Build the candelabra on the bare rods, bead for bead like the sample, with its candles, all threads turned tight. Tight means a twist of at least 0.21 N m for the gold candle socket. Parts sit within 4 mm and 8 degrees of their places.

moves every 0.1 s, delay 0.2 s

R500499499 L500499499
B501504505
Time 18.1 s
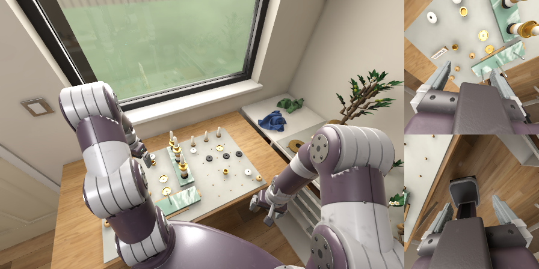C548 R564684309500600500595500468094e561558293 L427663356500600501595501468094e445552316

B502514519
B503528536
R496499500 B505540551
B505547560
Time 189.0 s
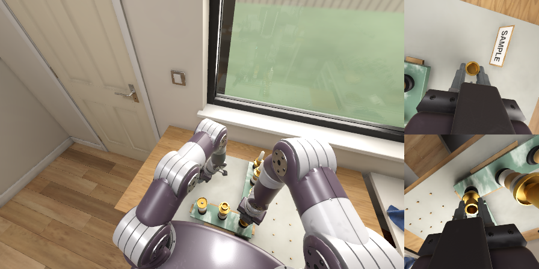C548 R546696305500600500421500561029e547569295 L494714363453587512527501596029e508598336

hold
hold
hold
hold
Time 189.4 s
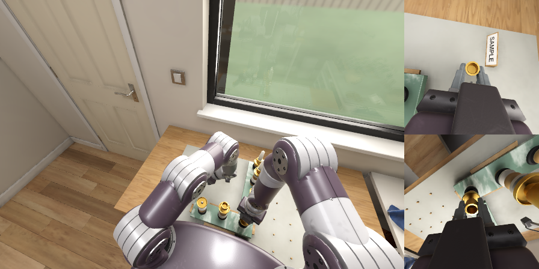C548 R546695305500600500421500561029e547568295 L494711364437574524536500593029e514605330

hold
hold
L500499499
hold
L499499499
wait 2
L502506499501500502500
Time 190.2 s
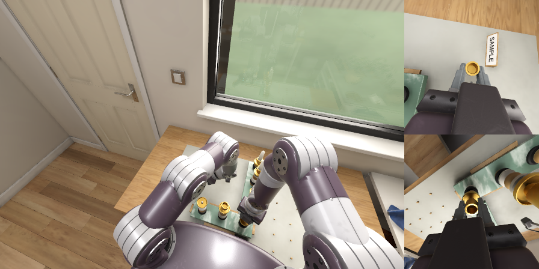C548 R546695305500600500421500561029e547568296 L494711364437574524536500593029e514605331

L503513498501500503500
L503514499
L501512500
L500509500
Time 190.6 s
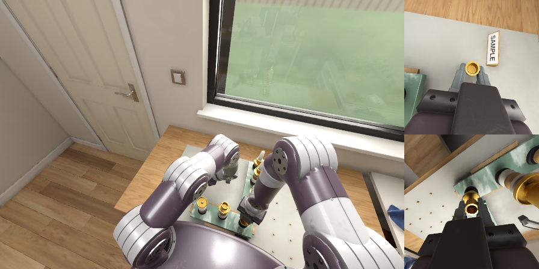C548 R546695305500600500421500561029e547568296 L495714363435572524535501594029e515609330

L500507499
hold
hold
hold
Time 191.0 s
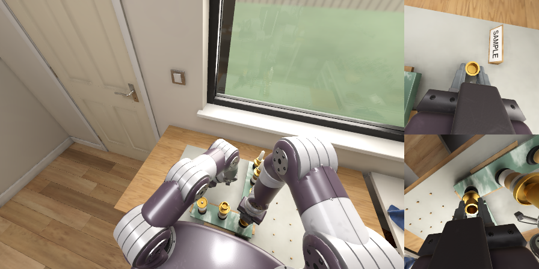C548 R546695305500600500421500561029e547568296 L495719363435572524535500593029e516613330

L499500499500500500515
hold
hold
L500499500
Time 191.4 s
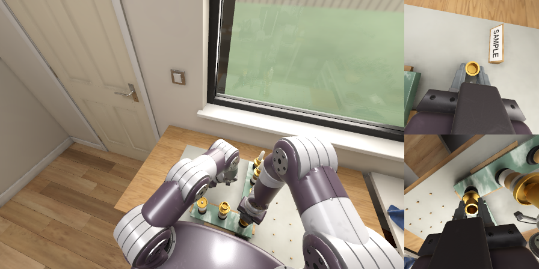C548 R546695305500600500421500561029e547568296 L495719363435572524536500593042e516614330

L500497500
L500488499
L500478499500500499500
L501474499498497492500
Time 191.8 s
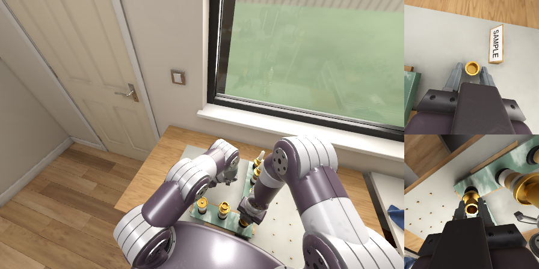C548 R546695305500600500421500561029e547568296 L495718363435572524536500593044e516613330

L501476498494494485500
L501482498492491477500
L500488498491488470500
L498493499492487468500
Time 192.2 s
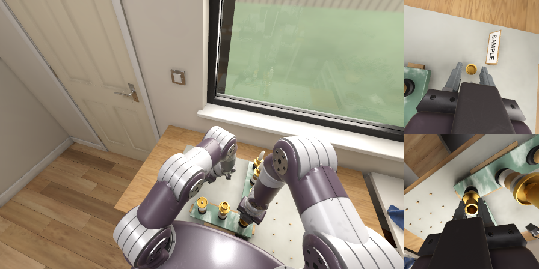C548 R546695305500600500421500561029e547568296 L496708363447583517530500595044e512599332

L497496501494488469500
L498498503496491475500
L498499503498493482500
L499500502500496490500
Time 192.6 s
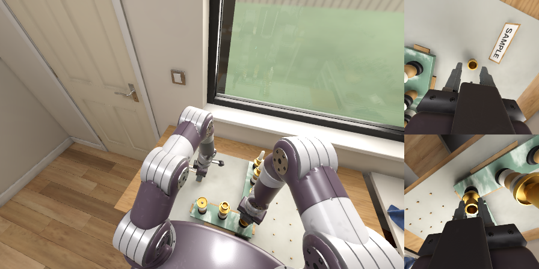C548 R547695305500600500421500561029e548568296 L495706363487599501514501599044e494585338

hold
hold
hold
hold
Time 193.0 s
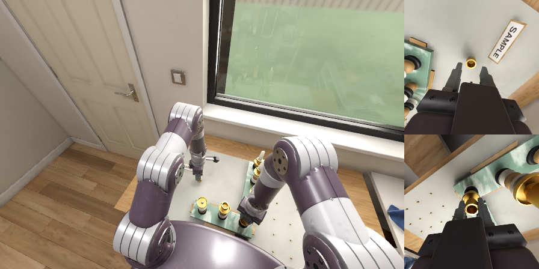C548 R546695305500600500421500561029e547568296 L495706364500600500509500600044e487583341

L500501499500495500500
L501504499500490500500
L501507499500486500500
L502511499500484500500
L501518499500487500500
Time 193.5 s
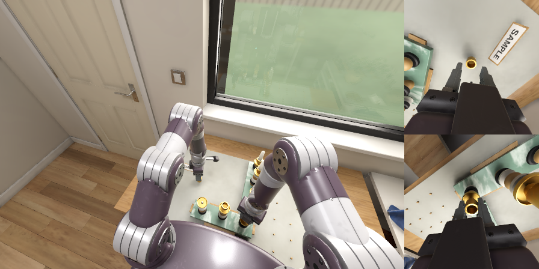C548 R546695305500600500421500561029e547568296 L495707364500600500502500600044e487584342

L501523500500492500500
L500520499
L500514499501499500500
L500507499
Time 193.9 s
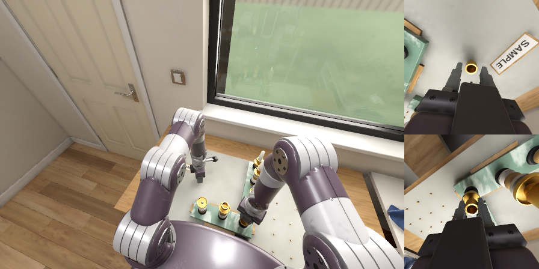C548 R546695305500600500421500561029e547568296 L496715364500600499483501599044e488591344

hold
hold
L500499499500500500460
L500499499500500500460
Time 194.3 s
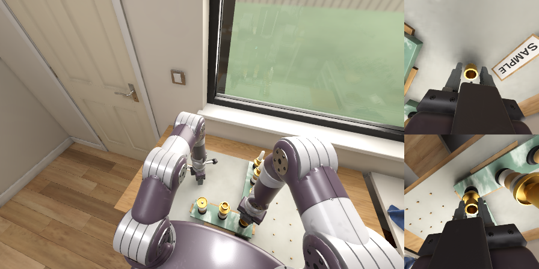C548 R546695305500600500421500561029e547568296 L496719364500600500482500598044e489595345

L500499499500500500468
hold
L500498499
L500488498500499500500
L500475496500497500500
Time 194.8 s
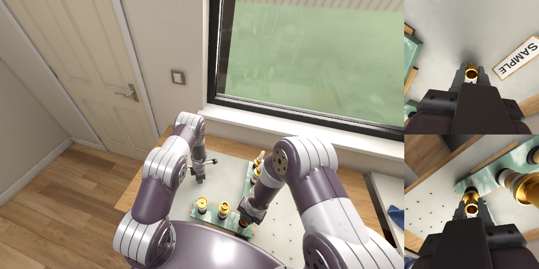C548 R546695305500600500421500561029e547568296 L496719364500600500482500598029e489595345

L500465488500493500500
L501460479500490501500
L501459472499489501500
L500461468499489500500e500460479
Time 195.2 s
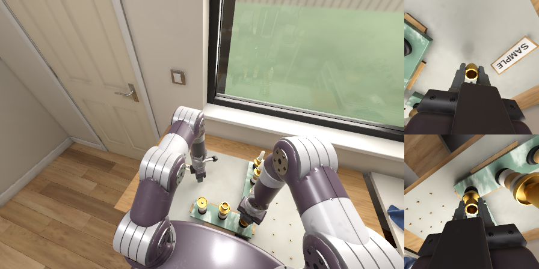C548 R546695305500600500421500561029e547568295 L496709361500600500476500597029e488586342

L500464465499489500500e500463477
L500467463499489500500e501466473
L500472459499489501500e501470471
L501476457499488501500
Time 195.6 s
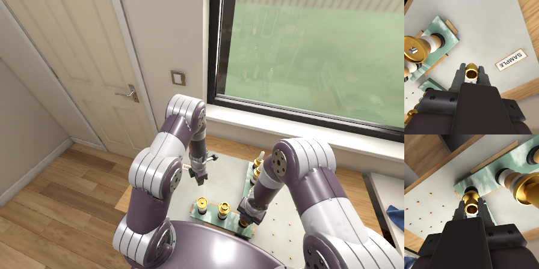C547 R547696305500600500421500561029e548569296 L496694348500600501461499592029e489569332

L501482454499488500500
L500490454499489500500
L499497465500491500500
L499501477500493501500
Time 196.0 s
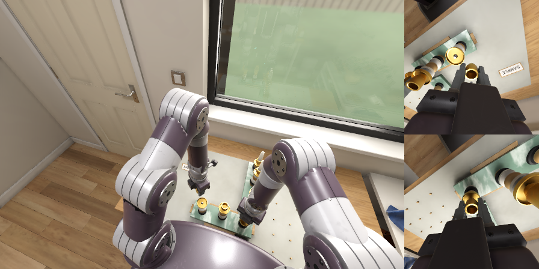C548 R546696305500600500421500561029e547569296 L496684330500600500445500584029e490558319

Re500500501 L500501487499496500500e499502487
Re500500502 L500501493499498500500e495502489
hold
hold
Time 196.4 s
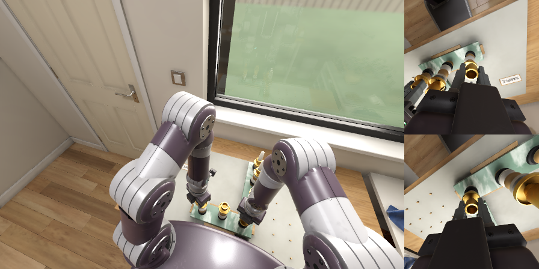C548 R546695305500600500421500561029e547569296 L496683318500600500436500577029e492556312

hold
hold
hold
L500499499
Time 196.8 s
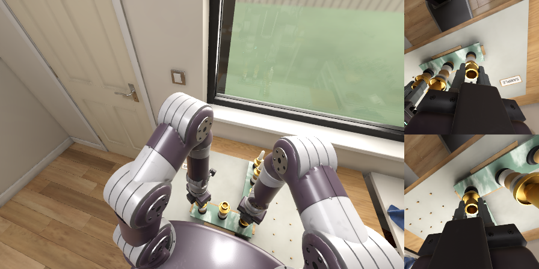C548 R546695305500600500421500561029e547568296 L496682318500600500436500577029e491556311

hold
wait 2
L507500505
L512500510e510501508
L510501509e509502508
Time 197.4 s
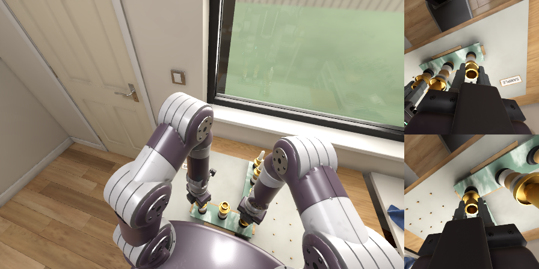C548 R546695305500600500421500561029e547568296 L496682318500600500436500577029e491556311

L506504506
L503507502
L501507500e502508500
L500506499
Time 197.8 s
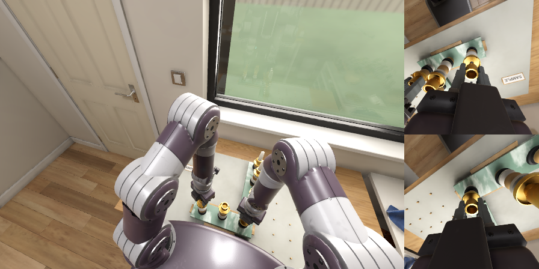C548 R546696305500600500421500561029e547569296 L500685321500600499436500577029e495558315

L499504499
L500502500
hold
hold
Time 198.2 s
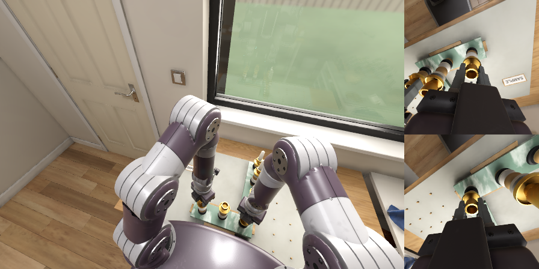C548 R546695305500600500421500561029e547568296 L500687321500600499436500577029e496560315

L501500500501523499500
R500499500500504500500 L501500499500546499500e503501503
R500499500500523500500 L501500499500554500500
R500500500500543500500 L501500499500555500500
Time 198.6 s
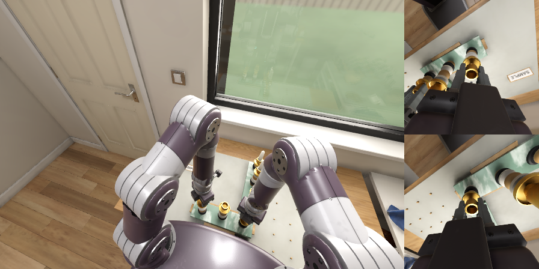C548 R547695305500600500421500562029e547568296 L500687321500600500456500590029e496560315

R500500500501551500500 L500500499500556499500
R500500500501553500500 L500500499500556499500
R500499500500554500500 L500500499500556500500
R500499500500554500500 L500500499499555499500
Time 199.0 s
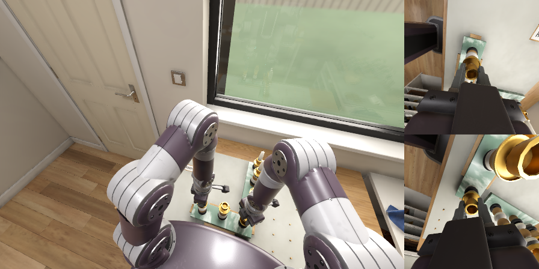C547 R546696305500600500473500596029e548569296 L500688321500600500537500593029e494562314

R500499500500554500500 L500500499499555499500e502501503
R500499500500554500500 L500500499500555500500e500501500
R500499500500553500500 L500500499500555500500
R500499500500553500500e500501492 L500500499500556500500e502500503
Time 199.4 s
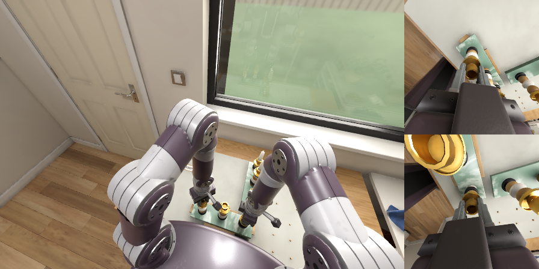C548 R546696305500600500552500585029e547569296 L500687321500600500594500535029e494561313

R500499500500553500500 L500500499499555500500e501500503
R501499500500553500500 L500500499499554500500e500501501
R501499501500553500500 L500500500499555500500e500501501
R501499501500553500500 L500500499499554500500e500501501
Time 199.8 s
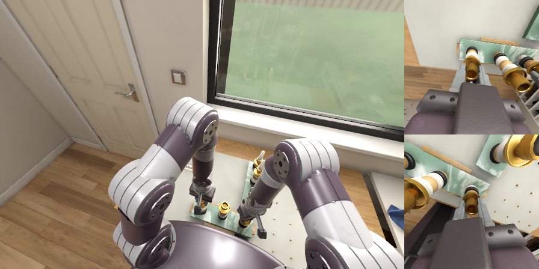C548 R546695305500600500598500520029e548568295 L500687321500600501588501453029e494560314

R501499500500553500500 L500500499499554500500e499501500
R501499500500552499500 L500500499499554500500
R501499500500553499500 L500500499499555500500e500500502
R501499500501553500500 L500500499499555500500e500500502
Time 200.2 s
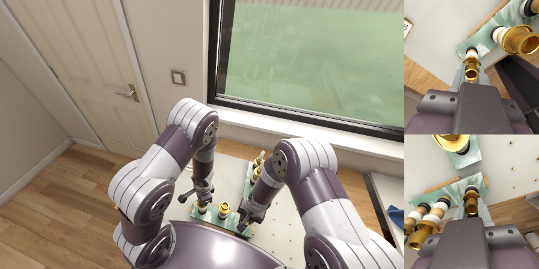C548 R546695305500600500582500443029e548569295 L500687321500600501525501403029e494561314

R501499500501553499500 L500500499500554499500e500500501
R502499500500553499500 L500500499500554499500e500500501
R502499500501553499500 L500500499499554500500e502500503
R502499500501553499500 L501500499499554500500e502500502
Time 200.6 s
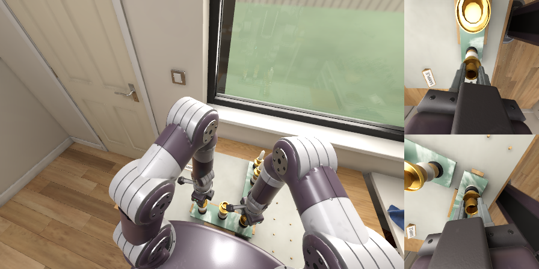C548 R546695305500600500514500401029e547568296 L500686322500600501444501417029e494560314

R502499500500553499500 L501500499499554500500e501500501
R502499499500554499500 L501499499499555500500e501500501
R502499499501553499500 L501499499500555500500e501500501
R502499499500549499500 L501499499500551500500e500500500
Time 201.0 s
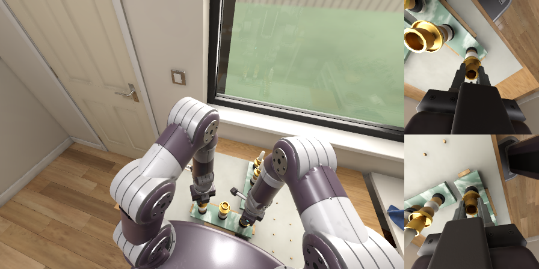C548 R546695305500600500438500422029e548569296 L500687322500600501401500486029e495561314

R502499499500531499500 L500499499500531500500e500500501
Le514499519
Le514499519
Le514498519
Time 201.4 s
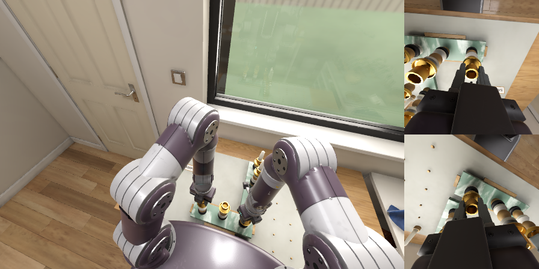C548 R546695305499600500405499469029e548568296 L500687322500600501410500544029e495561314

hold
L500499499500500500500
R502499499500499499510 L500500499500500500510
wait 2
L500499499
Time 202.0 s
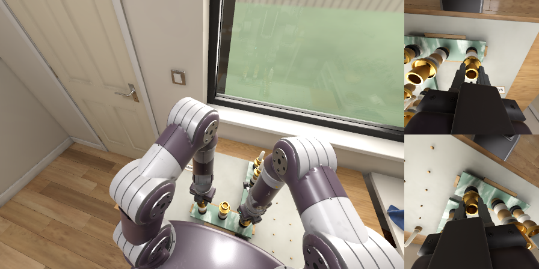C548 R546695305500600500405500470037e548568296 L500687322500600501410500544039e495561314

R499499499500496500500 L500499499500496500500
R499499499500477500500 L499499498500477500500
R500499499500456500500 L499499498500456500500
R500499499500447500500 L500499499500447500500
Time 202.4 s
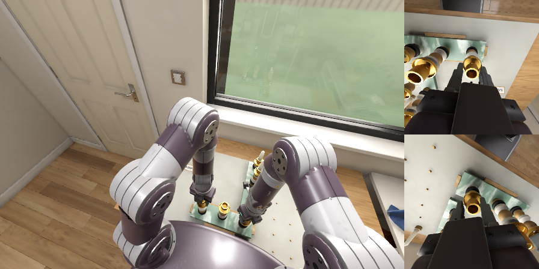C548 R546695305500600500406500467039e547568296 L500687322500600501409500541039e494561314

R500499499500445500500 L500499500500445501500
R500499499500445501500 L500499499500446501500
R500499499500446501500 L500500499501446500500
R499499499500446500500 L500500499501445500500
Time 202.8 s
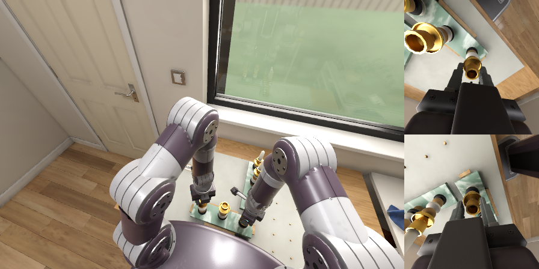C548 R547695305500600500453501412039e547568296 L500687322500600500405500468039e495560314

R499499499500446500500 L499499498500446500500
R500500499500446500500 L499499499500447500500
R500500499500445500500 L500499499500446500500
R500499499500446500500 L500499499500445501500
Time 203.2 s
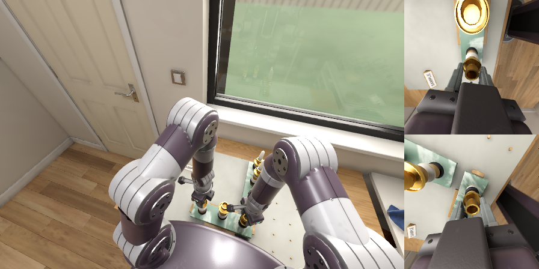C548 R546695305500600500534500406039e547568296 L500687322500600501460501409039e494561314

R499499499500446500500 L500499499500445501500
R499499499500446500500 L500500499501446500500
R500499499500446500500 L500499499501446500500
R500499499500446500500 L500499498500446500500
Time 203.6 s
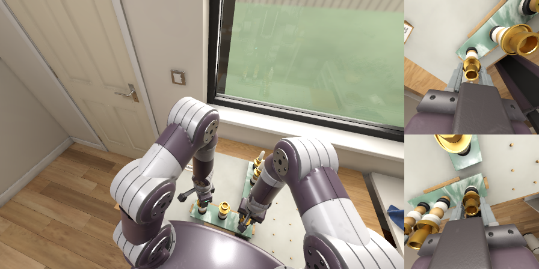C548 R546695305500600500593500463039e547568295 L500687321500600500541500409039e494560314

R500500499500446500500e499500505 L500500499500447500500
R499500499500445500500 L500499500500446500500
R499500499500446500500 L500499500501445500500
R500499499500446500500 L500499499501445500500
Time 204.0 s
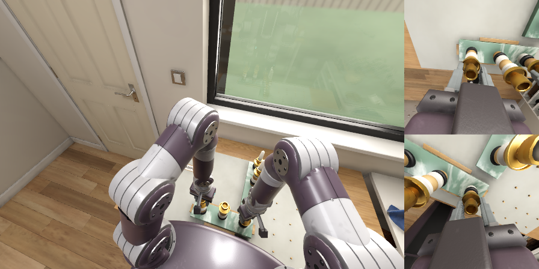C548 R547695305500600500590500544039e548568296 L500687321500600501595500469039e494561314

R500498499500446500500 L500499498500446500500
R500499499500446500500 L500499499500446500500
R500500500500445500500 L500500500501446500500
R499499499501445500500 L499500500501446500500e497501496
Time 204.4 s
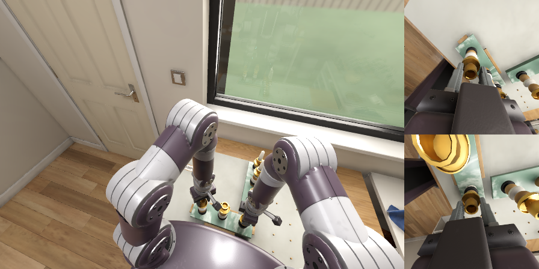C548 R547695305500600500528500596039e548568296 L500687321500600500586500550039e494561313

R499499499501447500500 L499499499501446500500
R500499498500446500500 L499499499501445500500
R500499499500446500500 L500499500501447500500
R500499500500446500500 L500500499500447500500
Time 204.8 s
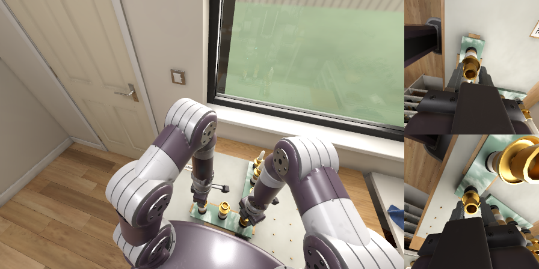C548 R546694305500600501447500585039e547567295 L500686321501600500520500598039e494560313

R499499499500450500500 L500499498500449500500e501500501
R499499498500469500500 L500499499500469500500e500499500
L500499499500490500500e500500500
L500500499500499500500e501500501
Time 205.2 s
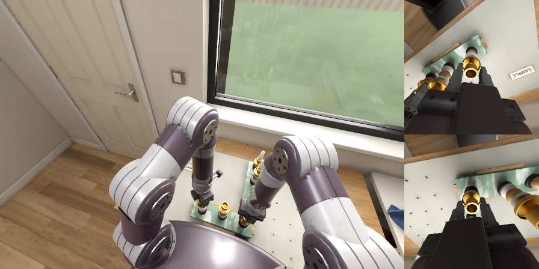C548 R546694305500600500402500520039e547568296 L500686321500600501443500582039e494560314

R500499500500501500478 L500499499500500500478e499500500
Le498500498
Le497500497
Le497500497
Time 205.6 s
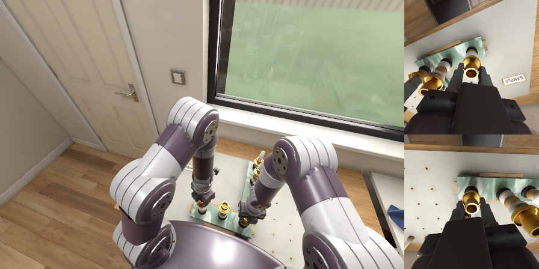C548 R546694305500600500401500510029e547568296 L500687321500600500435500576029e494560314

R500500499500504500500 L499499500500504500500
R500500499500523500500 L499499500500524500500
R500500499500544500500 L499499500500545500500
R500500499500553500500 L499499500500554500500
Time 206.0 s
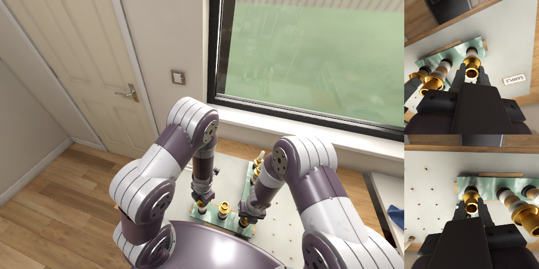C548 R546694305500600500401500513029e547568296 L500687321500600500437500578028e494560314

R500500499500555500500 L499499500500555500500
R500500499500556500500 L499499500500556500500
R500500500500555500500 L499499501500556500500
R500500500500554499500 L499499501500555500500
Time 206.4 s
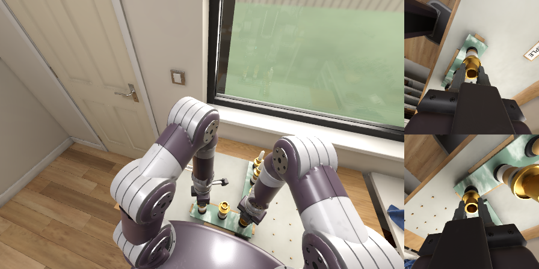C547 R546694305500600500436500577029e547568296 L500687321500600500506500600028e494560314

R500500500500554499500 L499499501500555500500
R500500500500554500500 L499499501500556500500
R500500500500554500500 L500499502500556500500
R500500501500554500500 L500499502500556500500
